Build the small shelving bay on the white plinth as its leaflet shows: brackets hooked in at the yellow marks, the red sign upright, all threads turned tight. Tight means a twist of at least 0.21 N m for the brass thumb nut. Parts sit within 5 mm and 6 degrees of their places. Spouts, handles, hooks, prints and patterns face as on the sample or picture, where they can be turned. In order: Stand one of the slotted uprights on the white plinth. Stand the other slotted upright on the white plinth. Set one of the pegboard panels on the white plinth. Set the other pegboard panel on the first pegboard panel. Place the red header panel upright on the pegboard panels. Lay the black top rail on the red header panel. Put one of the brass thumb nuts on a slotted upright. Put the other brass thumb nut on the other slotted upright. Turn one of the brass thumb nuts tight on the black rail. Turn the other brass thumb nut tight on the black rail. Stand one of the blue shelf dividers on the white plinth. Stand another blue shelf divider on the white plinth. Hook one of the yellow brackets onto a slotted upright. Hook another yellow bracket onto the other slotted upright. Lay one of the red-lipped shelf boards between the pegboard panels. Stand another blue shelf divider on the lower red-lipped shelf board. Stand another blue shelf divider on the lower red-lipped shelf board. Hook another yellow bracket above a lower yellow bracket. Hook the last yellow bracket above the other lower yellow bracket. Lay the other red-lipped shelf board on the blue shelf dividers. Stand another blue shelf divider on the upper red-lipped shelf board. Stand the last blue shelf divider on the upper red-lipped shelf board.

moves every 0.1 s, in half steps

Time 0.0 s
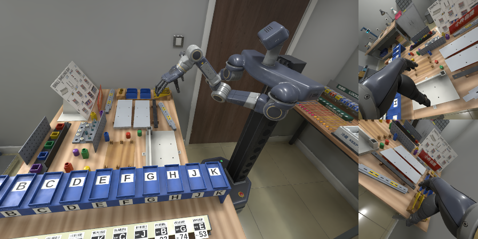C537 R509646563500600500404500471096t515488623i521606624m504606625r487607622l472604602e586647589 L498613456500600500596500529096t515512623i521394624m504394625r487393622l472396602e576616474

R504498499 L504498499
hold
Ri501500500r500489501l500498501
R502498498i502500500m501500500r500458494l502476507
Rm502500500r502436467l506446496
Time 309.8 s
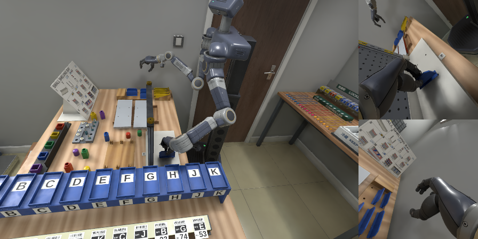C537 R446640592458586527410458495053t515513624i524581625m506581625r490540566l478539559e551644552 L504683412469595500513505401000t515458624i524445625m508445625r491460560l481464559e576632434

hold
L501500503
hold
L500498504
hold
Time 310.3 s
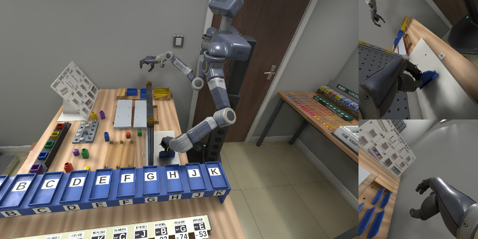C537 R446640592458586527410458494053t515513624i524581625m506581625r490540566l478539559e551644552 L504683412469595500513505401000t515458624i524445625m508445625r491460560l481464559e576632434

hold
L502498501
hold
L502504501501500498500
L503510502500498496500
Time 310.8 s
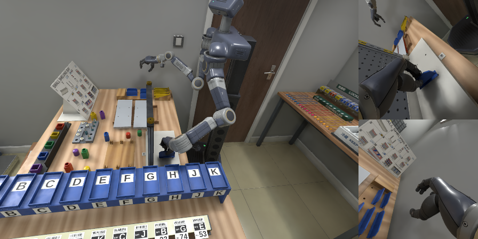C537 R446640592458586527410458495053t515513624i524581625m506581625r490540566l478539559e551644552 L504684412470595501513505401000t515458624i524445625m508445625r491460560l481464559e576632434

L502512504
L502512504500500500500
L503512502
L503512502
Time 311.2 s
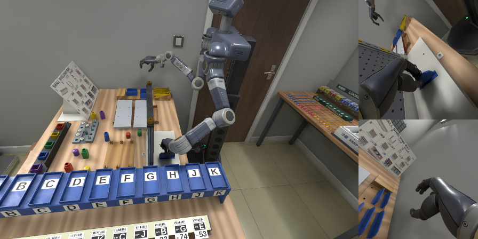C537 R446640592458586527410458495053t515513624i524581625m506581625r490540566l478539559e551644552 L504687412471596501514505401000t515458624i524445625m508445625r491460560l481464559e575632434

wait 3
Lt502484494i498508497m499507497l500501501
Lt500499500i500501500m500501500l500500501
Lt500501500i500499500m500499500l500499500
Lt500502500i500497500m500497500l500499500
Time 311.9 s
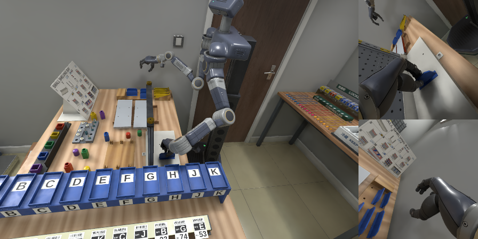C537 R446640592458586527410458495053t515513624i524581625m506581625r490540566l478539559e551644552 L504688413471596501514505401002t515461625i524444625m508444626r490460560l480464559e575632434

Lt500503499i500496499m500496499
Lt500508500i500493500m500493500r500500501
Lt500509500i500493500m499494500r500500502l500499500
L502498501t500506500i500496500
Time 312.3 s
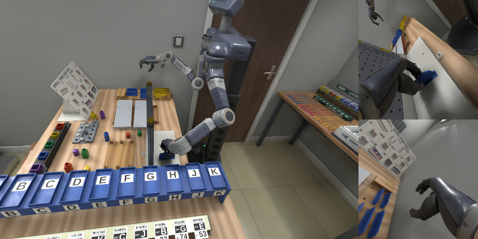C537 R446640592458586527410458495053t515513624i524581625m506581625r490540566l478539559e551644552 L504688413471596501514505401016t515468625i524437625m507437625r491460561l479463559e575633434

Li500499500r500500502l500499500
Lr500500502l500499500
Ll500499500
Lr500500502
L503492502r500500502l500499501
L505482503
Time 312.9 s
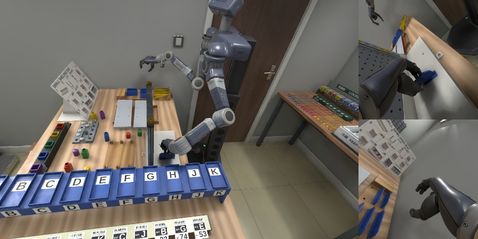C537 R446640592458586527410458495053t515513624i524581625m506581625r490540566l478539559e551644552 L504688412471596501514505401018t515469624i524437625m507437625r491460564l479462559e575632434

L508470502r499500502
L510458503
L510458503r500500501
L510466503
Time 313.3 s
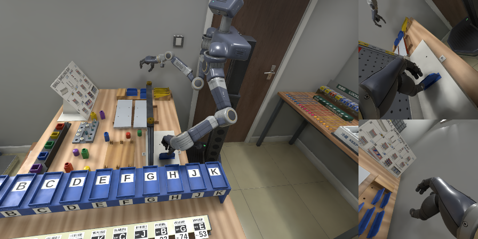C537 R446640592458586527410458495053t515513624i524581625m506581625r490540566l478539559e551644552 L505680413471596500514505401018t515469624i524437625m507437625r490460566l479461560e578631434

L508478502
L503488502
hold
hold
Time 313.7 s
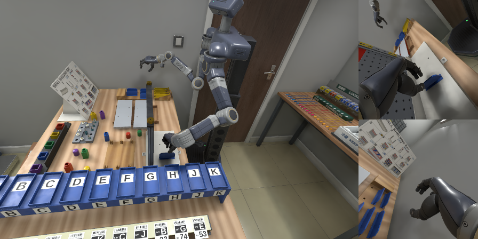C537 R446640592458586527410458494053t515513624i524581625m506581625r490540566l478539559e551644552 L506677413471596501514505401018t515469624i524437625m507437625r490460566l479461560e578630434

hold
Lt500508500i500492500m500493500
Lt500516500i500484500m500484500
Lt500523500i500477500m499479500
Lt500527500i499474500m499475500
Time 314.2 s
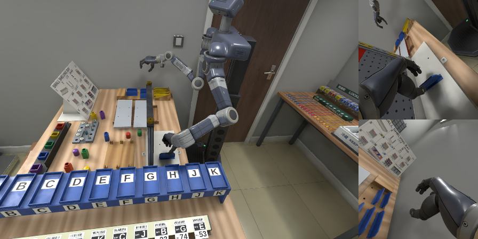C537 R446640592458586527410458495053t515513624i524581625m506581625r490540566l478539559e551644552 L506677413471596501514505401046t515483625i524422625m507422626r490460566l479461560e578630434

Lt501524500i499474500m500473500
Lt501518499i500481499m500479500
Lt500512498
hold
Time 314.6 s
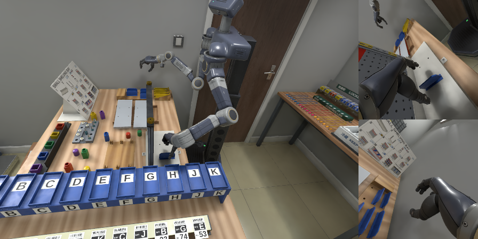C537 R446640592458586527410458495053t515513624i524581625m506581625r490540566l478539559e551644552 L506677413471596501514505401096t516509624i524395625m506395626r490460566l479461560e578630434

hold
R499494502 L500500521t500489501i500507501m500507500e501514514
R496486500 L497500545t500484501i500512501m500511500
R490478497 L495502573499500502500t500485501i500513501m500511500
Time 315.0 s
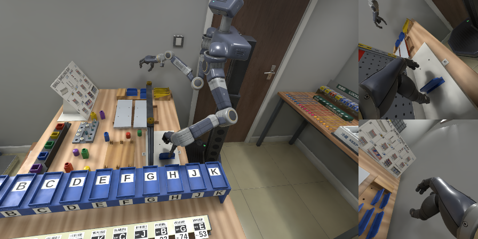C537 R445639591458586527410458494053t515513624i524581625m506581625r490540566l478539559e550643551 L506678417471596501514505401086t515502624i524402626m506400626r490460566l479461560e579633436

R489474496 L492504594499498502500t500488500i500511500m500511500
R487470495 L488502604499498502500t500487500i500511500m500511500
R484468495 L485502607t500486500i500510500m500512500
R483468493 L484502608499500502500t500488500i500510500m500512500
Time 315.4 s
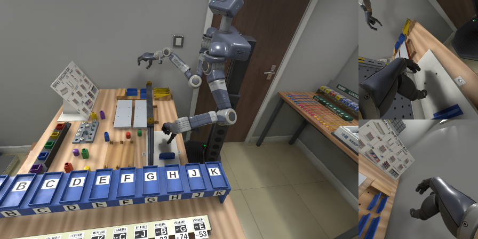C537 R442632590458586527410458495053t515513624i524581625m506581625r490540566l478539559e544639548 L503678439470595499515504401056t515486625i524416626m506414626r490460566l479461560e583641448

R483470493 L482502607t500490500i500511500m500512500e500540564
R483468493 L478500607501498503500t500491500i500512500m500513500e494536563
R482466492 L476500606501498503500t500491500i500513500m500513500e493530556
R483466493498500499500 L474500605499500502500t500500499i500503499m500502499e491522548
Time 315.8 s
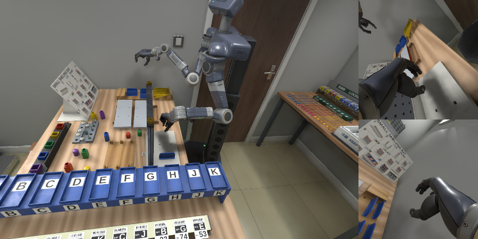C537 R438626588458587527410458495053t515513624i524581625m506581625r490540566l478539559e538633545 L497679462468595498516503401029t515475625i524430626m506430626r490460566l479461560e583649462

R482466494 L471500606t501490497i499507498m500506498r500500498l500500498e489518540
R481466493 L470500605499500502500t500499500i500502500m500502500r499500500l500500499e486514529
R482468492 L468500604t501490498i499507499m500507499r500500499l500500499e482514520
R483466493 L466498603t501484495i499510498m500509497r500500497l500500498
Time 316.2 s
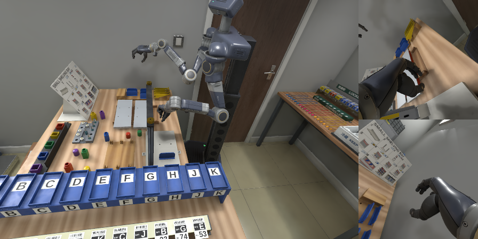C537 R433619586459587527409458495053t515513624i524581625m506581625r490540566l478539559e532627542 L490679484468595497516502401019t516470623i523436625m506435625r490460565l479461559e579652468

R483464493 L464496602t500502501i501500500m500501500r500500501l500500501
R482466494 L462496603t500497500i500502500m500503500r500499500l501500500
R482466492e477466491 L462498603499500502500t499509504i501495502m500497503r500500502l500500502
R481466493 L460498602t500498500i500501500m500501500r500499500l501500500
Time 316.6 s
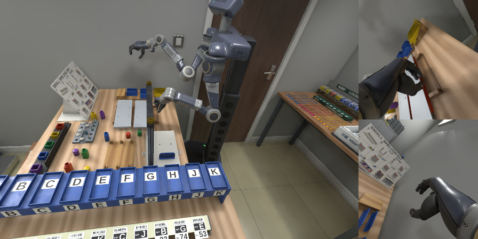C537 R429611584459587527409458495053t515513624i524581625m506581625r490540566l478539559e527620541 L481679507467594497516502401010t516465623i523439625m506439625r490460565l479461559e570656477

R482464492 L458496601t499505502i500498501m500498501r500500501l500500501
R483464493498500499500 L457496600500500500500
R483466493 L455496599t499504501
R482464492 L455494599t500502500i500499500
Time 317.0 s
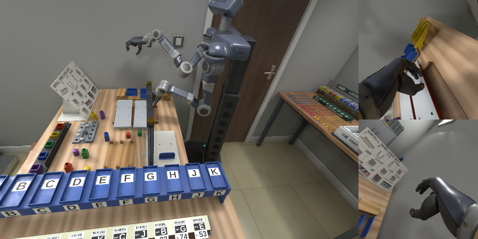C537 R424604582459587526409459495053t515513624i524581625m506581625r490540566l478539559e523614540 L471679528468595496516502401017t515469625i523437626m506437625r490460566l479461560e559658496

R482464492 L454494596
R483464493 L454496596498500499500e455474587
R483466490 L454496596e454468584
R482466492 L453494598500502500500e454464573
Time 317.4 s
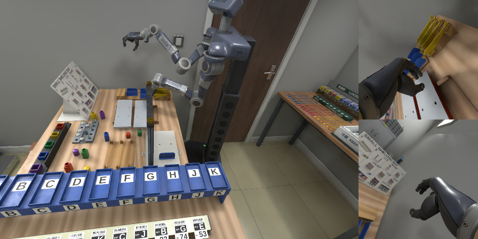C537 R420597580459587526409459495053t515513624i524581625m506581625r490540566l478539559e519607541 L461678550469595495516500401018t515470625i524437625m506437625r490460566l479461560e549652515

R482466492 L452494595e452462563
R484468491 L454494589500500500500e454460556
R486472492 L459498580e457460547
R491478495 L472504557
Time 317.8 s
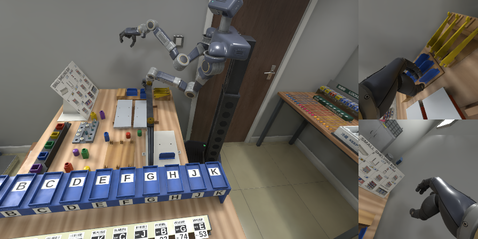C537 R415590578459588526409459495053t515513624i524581625m506581625r490540566l478539559e515602542 L450677569470595495515500401018t515470625i524437625m506437625r490460566l479461560e539644528

R496486495 L485512533
R500492496498500499500 L496510511500502500500
hold
L503500499502500501500
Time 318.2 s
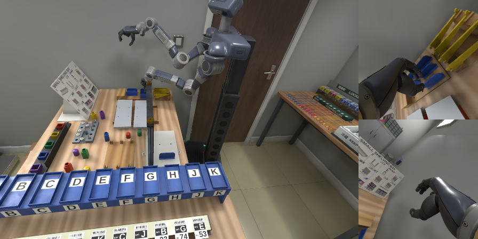C537 R414588578460588526409459496053t515513624i524581625m506581625r490540566l478539559e514600542 L448679574470595495514499401018t515470625i524437625m506437625r490460566l479461560e536642530

L503500499
hold
hold
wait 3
L502498497
